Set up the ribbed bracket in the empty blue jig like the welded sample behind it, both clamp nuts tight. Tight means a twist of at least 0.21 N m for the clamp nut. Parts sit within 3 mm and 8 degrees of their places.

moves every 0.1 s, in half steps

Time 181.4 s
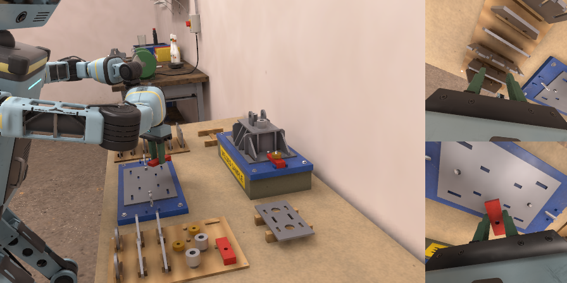C519 R447614535501600499419501558028e442558458 L417603620500600500548500412045e345547648

R456494575500438500500
R455494574503438500500
R455496574503438500500
R456496572500438500500
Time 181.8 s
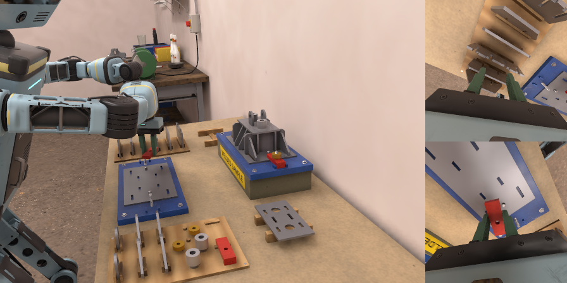C519 R437613552501600500401501514028e438556474 L417603620500600500548500412045e345547648

R460496568500444500500
R466496557500452500500
R476506537500468500500
R488516519503482500500
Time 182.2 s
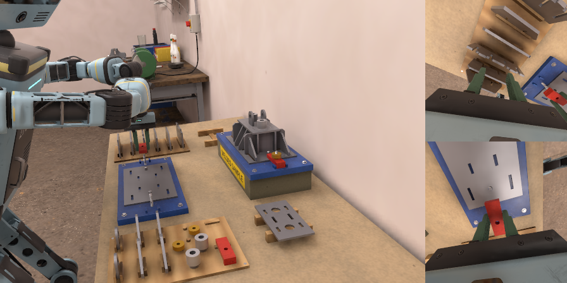C519 R430613564501600498402501478028e432555487 L417603620500600500548500412045e345547648

R498518506
R502514501
R500508500
hold
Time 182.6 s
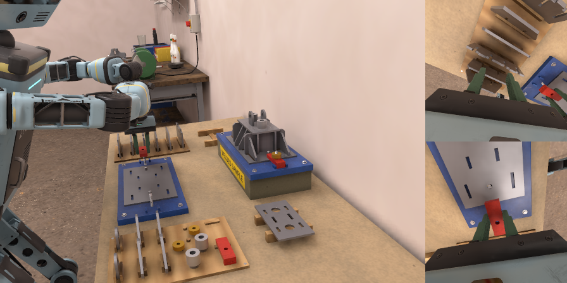C519 R430617565501600500403501475028e431557487 L417603620500600500548500412045e345547648

hold
hold
R503502500498500499500
R506506499
R504508501
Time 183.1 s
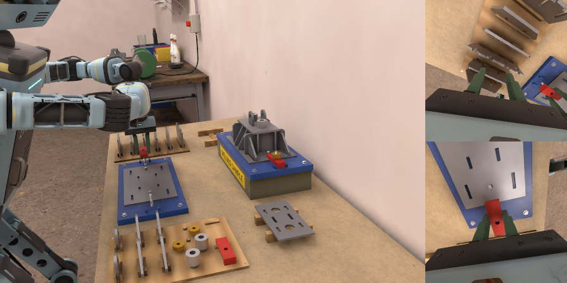C519 R430617565502600499403501475028e431557488 L417603620500600500548500412045e345547648

R502506501
R499504502
R498504499
R498504499
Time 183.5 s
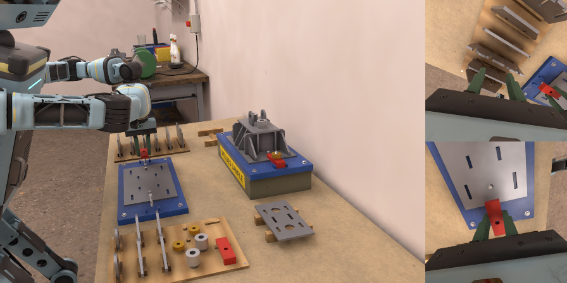C519 R430619565502600499403501475028e431558488 L417603620500600500548500412045e345547648

R500506500
hold
hold
hold
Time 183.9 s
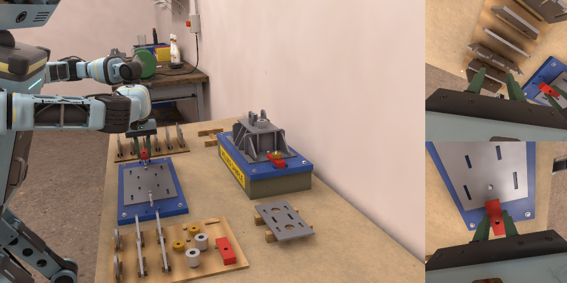C519 R430620565502600499403501475028e430558488 L417603620500600500548500412045e345547648

R500508500
R500518500
R500526500
R500526500
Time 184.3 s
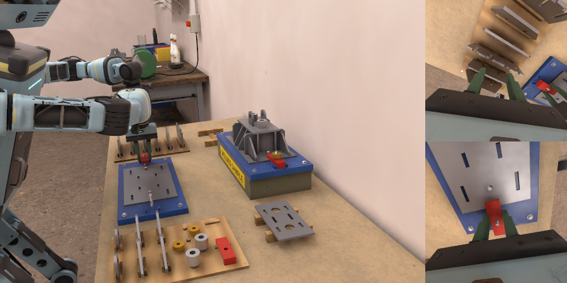C519 R430624565502600499403501475028e430560488 L417603620500600500548500412045e345547648

R500524500
R500520500
R498512499
hold
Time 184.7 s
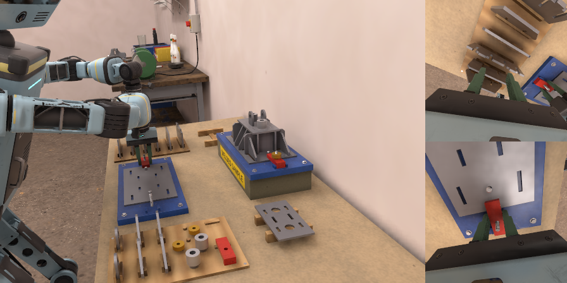C519 R430628565502600499403502475028e429562488 L417603620500600500548500412045e345547648

hold
R500504500499502502511
hold
hold
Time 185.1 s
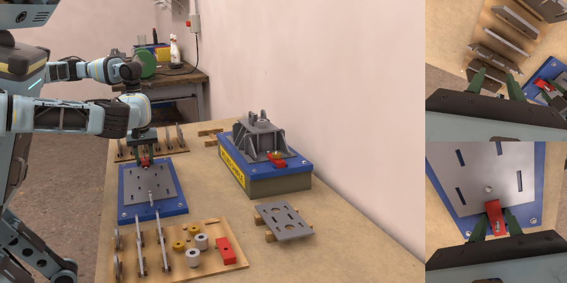C519 R430628565502600499403501476039e429562489 L417604620500600500548500412045e345547648

hold
R500498500
R500486500
R501470498
R507450488
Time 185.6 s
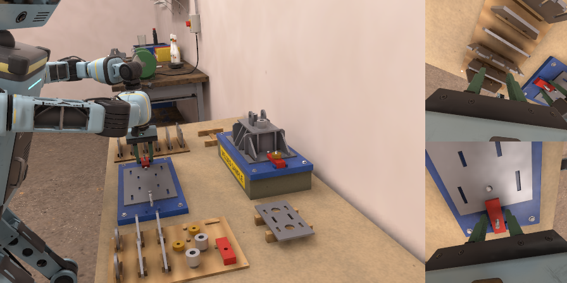C519 R430625565501600499403501476039e429560488 L417603620500600500548500412045e345547648

R515438471
R534454437
R550482407500498500500
R558498390
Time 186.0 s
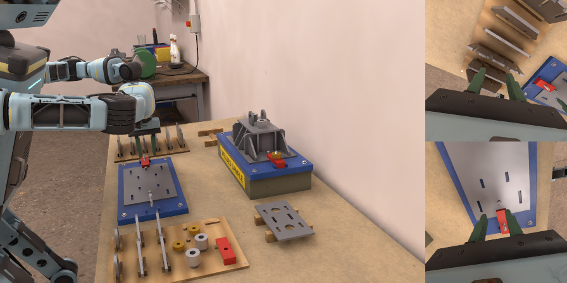C519 R437616552502600499403501476039e438556475 L417603620500600500548500412045e345547648

R558500390
R557500392
R557500392
R557500392
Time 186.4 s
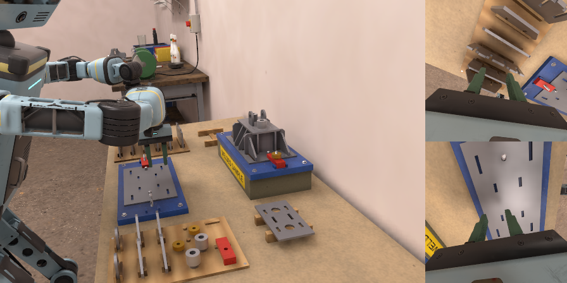C519 R450616528501600499403501475039e444555451 L417603620500600500548500412045e345547648

R557500392500500500500
R555502391
R555502391
R555500394
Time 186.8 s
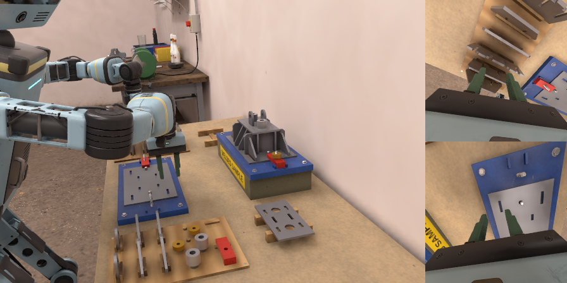C519 R463616504501600499403501475039e444554429 L417603620500600500548500412045e345547648

R555500394
R557500392
R557500392500500500500
R557500392
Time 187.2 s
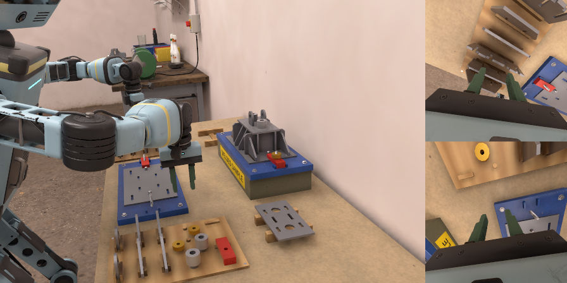C519 R475616480501600499403500475039e439552412 L417603620500600500548500412045e345547648

R555502391
R555500391e479486453
R557500392500498500500
R555500394
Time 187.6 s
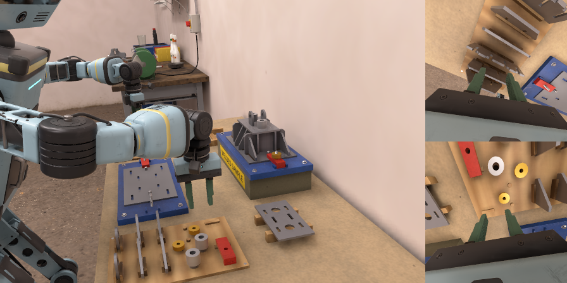C519 R486616459500600499403500475039e434550401 L417603620500600500548500412045e345547648

R554502392500500500500
R549500401
R543502416
R528514448
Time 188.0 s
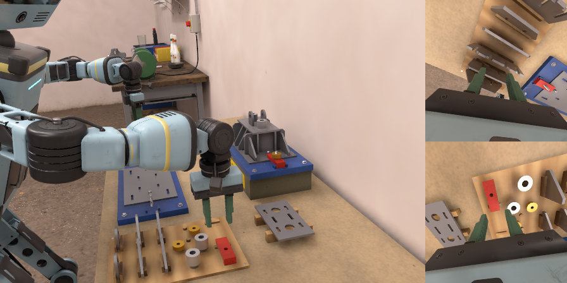C519 R499616435500600500403500474039e432550398 L417603620500600500548500412045e345547648

R513524477
R504524495
R501516498
R500508500
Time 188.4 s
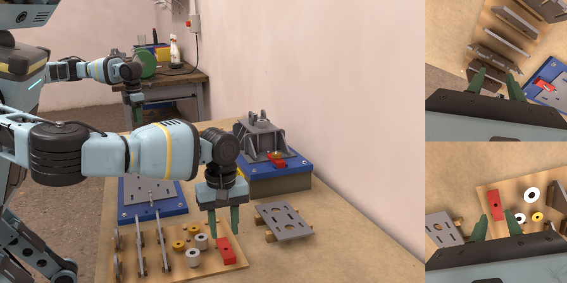C519 R501621432500600499403500474039e432552398 L417603620500600500548500412045e345547648

hold
hold
hold
R498512499
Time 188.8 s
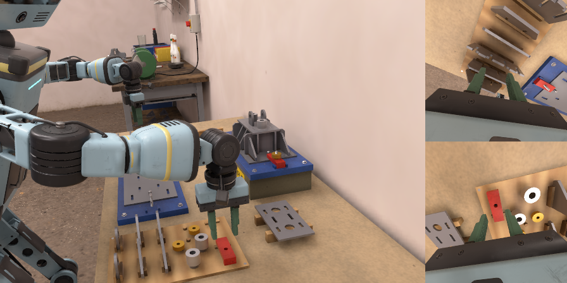C519 R501621432500600499403500474039e432552398 L417603620500600500548500412045e345547648

R497524498500502500500
R498534496
R500538497
R500534500
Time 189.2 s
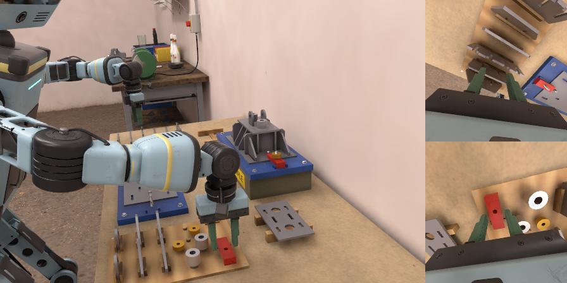C519 R500629431500600499403500475039e432555399 L417603620500600500548500412045e345547648

R500522500
R500510500
hold
hold
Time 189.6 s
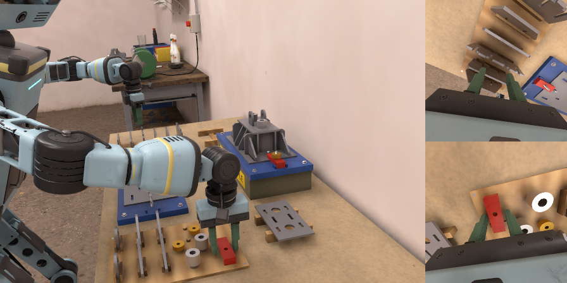C519 R500631431500600499403500475039e432556400 L417603620500600500548500412045e345547648

R500500500500502500461
hold
hold
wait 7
R500488500
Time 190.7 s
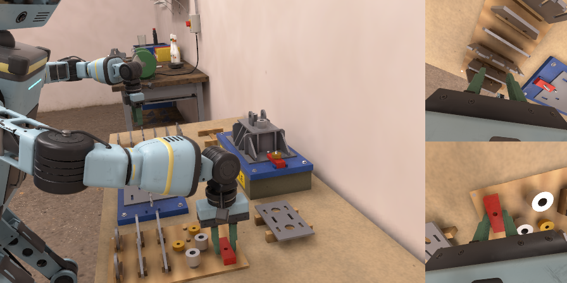C519 R500631431500600499403500476028e432556400 L417603620500600500548500412045e345547648

R499472502
R498442503
R490426510
R464444543500498500500e494470482
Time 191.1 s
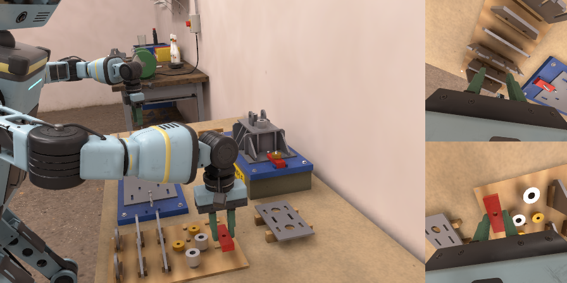C519 R499620432500600499403500476028e431552397 L417603620500600500548500412045e345547648

R436476575
R423490589
R420492590
R421492591
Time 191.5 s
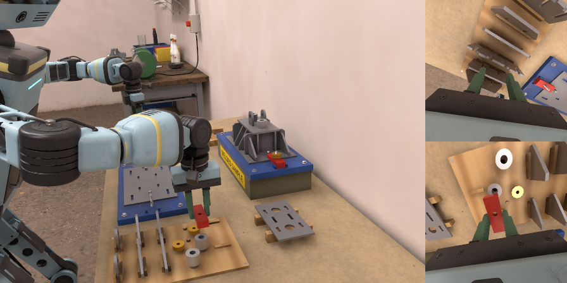C519 R484616450500600499403500475028e430550395 L417603620500600500548500412045e345547648

R420492592
R420492592
R420492592e521502532
R421492591e525502543
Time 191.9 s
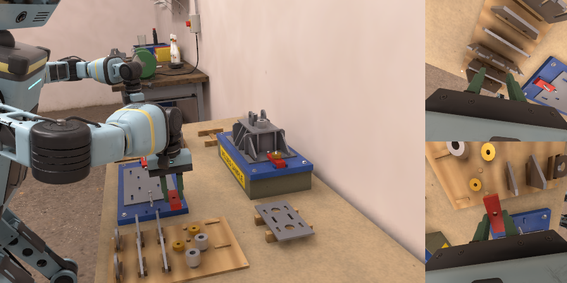C519 R466615470501600499403500475028e433551400 L417603620500600500548500412045e345547648

R423492589e527506549
R430492583500500500500e526508554
R441496568e522508550
R461504543 L500498500
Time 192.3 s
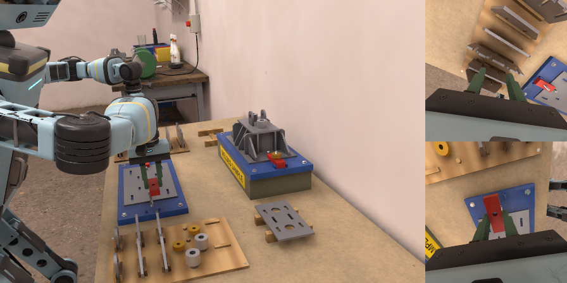C519 R450613487501600499403501476028e439552411 L417603620500600500548500412045e345547648

R481518518
R495520506
R499514502
R500506500
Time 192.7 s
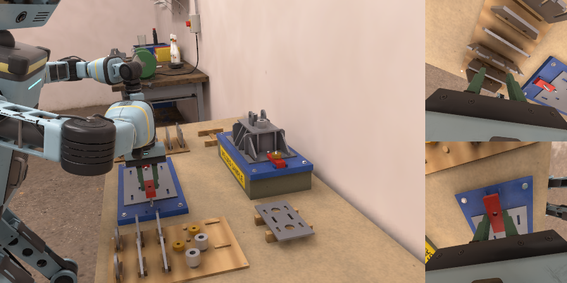C519 R448617490501600499403500476028e439555413 L417603620500600500548500412045e345547648

hold
hold
hold
R501500498
R500504497
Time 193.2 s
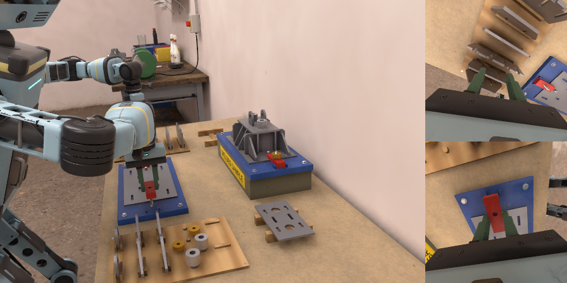C519 R448618490501600499403500475028e439555413 L417603620500600500548500412045e345547648

R498506499
R500506500
R500504500
R500504500
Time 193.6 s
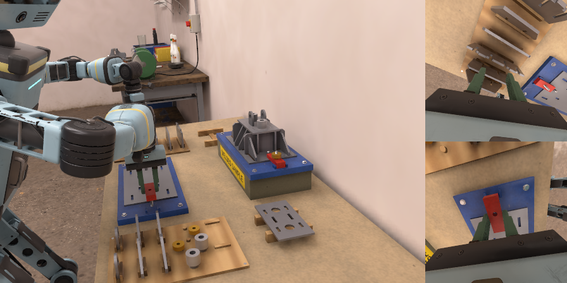C519 R448619489501600499403500475028e439555413 L417603620500600500548500412045e345547648

R500504500
R500504500
hold
hold
hold
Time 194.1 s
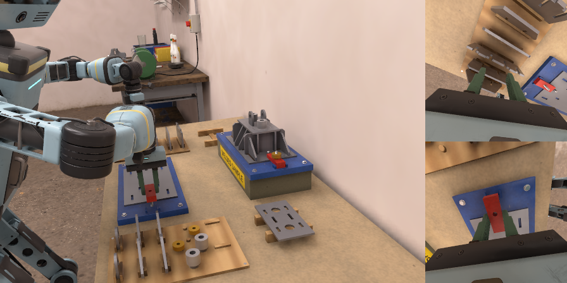C519 R448620489501600499403500475028e439556413 L417603620500600500548500412045e345547648

R500508500
R500520500
R498526499
R500526500
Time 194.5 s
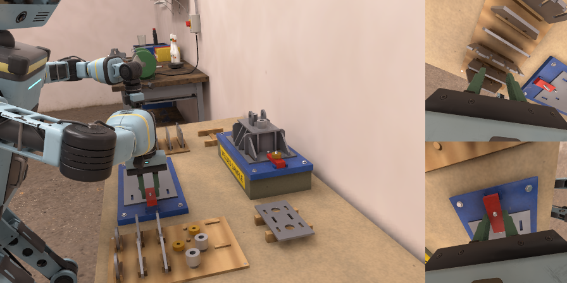C519 R448624489500600499403500475028e438558413 L417603620500600500548500412045e345547648

R500524500
R500520500
R500510500
R500502500
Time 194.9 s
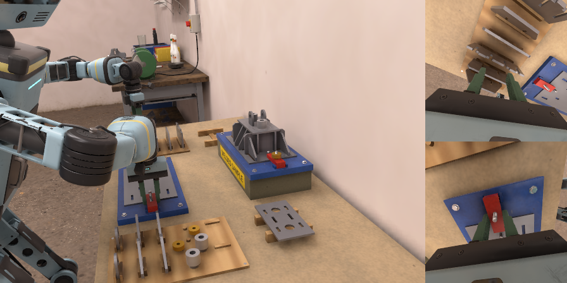C519 R448628490501600499403500475028e438560414 L417603620500600500548500412045e345547648

hold
hold
R500502500500500500511
hold
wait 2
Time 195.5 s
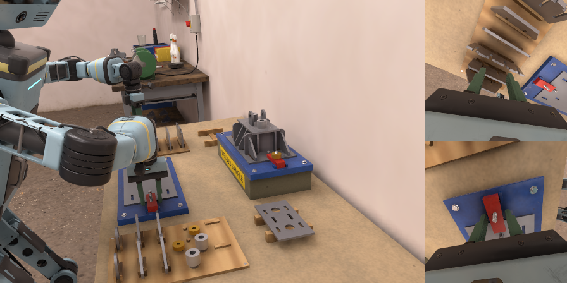C519 R448628489501600499403500475039e438560414 L417603620500600500548500412045e345547648

R500494500
R500482500
R503466492500506500500
R509450482500514500500
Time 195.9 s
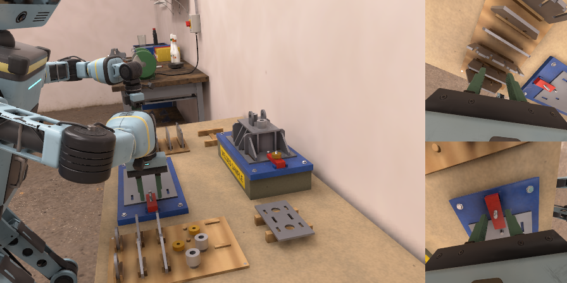C519 R448623488501600499402500479039e438558413 L417603620500600500548500412045e345547648

R518454461500528500500
R531470435500546500500
R534484420499556502503e471480437
R538488416499558502500e468480440
